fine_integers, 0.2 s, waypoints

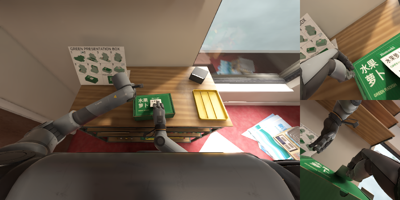R 430 -36 920, 87 4 -49, 49 -1 87, 0, tips 17 40 123, 24 52 125, 6 55 123, -13 49 121. L 496 108 928, -22 -10 -97, -97 -10 23, 3, tips 17 -37 124, 24 -57 125, 6 -56 125, -13 -57 121. Base. Head 0 58. Camera 119 0 1489, 53 0 -85, 0 -100 0
43024,-3612,91984,15777,15947,9583,0,1665,4021,12302,2393,5208,12453,560,5493,12288,-1277,4935,12098,49607,10807,92802,21684,-19485,-1519,334,1718,-3677,12396,2438,-5696,12480,560,-5625,12478,-1348,-5719,12116,0,0,0,-5,10137

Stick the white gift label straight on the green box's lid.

43037,-3628,91971,15782,15950,9591,25,1774,4762,12071,2397,4651,12248,560,5267,12204,-1295,4926,12099,50149,5910,92317,21688,-19494,-1490,279,1708,-3609,12360,2459,-5615,12481,560,-5704,12476,-1390,-5735,12118,-1,0,0,18,10134
